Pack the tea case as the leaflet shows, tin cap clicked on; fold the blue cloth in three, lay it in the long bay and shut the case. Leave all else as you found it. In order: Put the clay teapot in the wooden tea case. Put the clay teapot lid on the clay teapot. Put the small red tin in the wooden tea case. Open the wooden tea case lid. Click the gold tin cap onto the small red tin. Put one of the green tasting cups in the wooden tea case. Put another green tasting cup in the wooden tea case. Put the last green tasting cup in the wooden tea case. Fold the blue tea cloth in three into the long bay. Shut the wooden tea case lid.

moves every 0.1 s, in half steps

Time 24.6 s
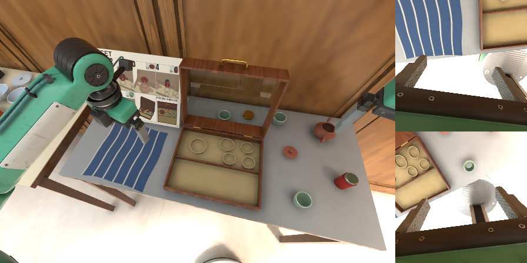C558 R585575292500600501587500450110e645536221 L451599315499600500587501450110e397577246

R501498496 L501498496
B501503501
B502509503
B504519506
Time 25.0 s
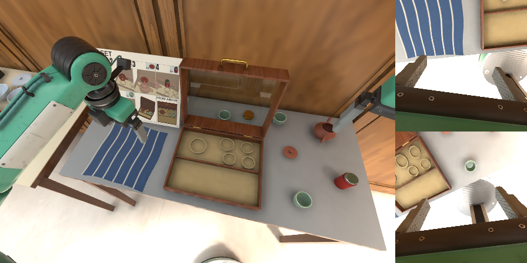C558 R584575293500600501587500450110e644536223 L449599316499600500587501450110e396577247

B506529509
B509539512
B510546514
L498498499 B511553516
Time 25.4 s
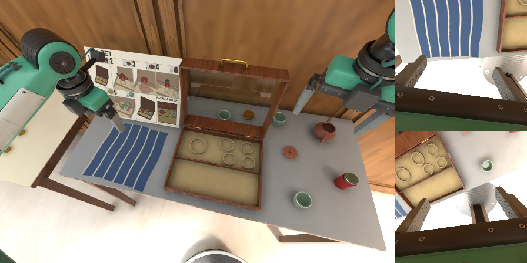C558 R565575307500600500589500454110e630536236 L430599324499600500589501454110e381577253

B512558518
B514562519
B514565520
B514566520
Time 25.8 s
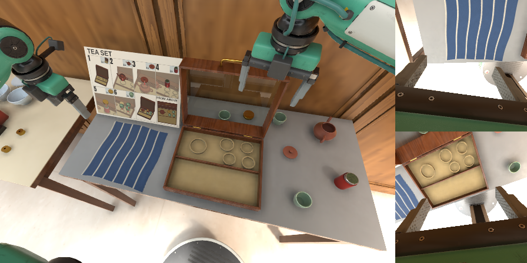C558 R537575326500600500591500459110e606536259 L401599336499600500591501459110e357577261

B514565520
B513564520
B513561519
B512555517
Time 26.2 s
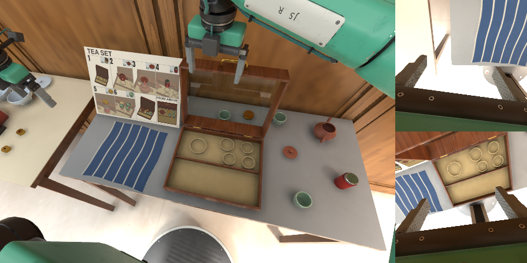C558 R507575344501600500593500464110e580536280 L371599346499600500593501464110e331577269

B511548515
B509541513
B507532510
B505523507
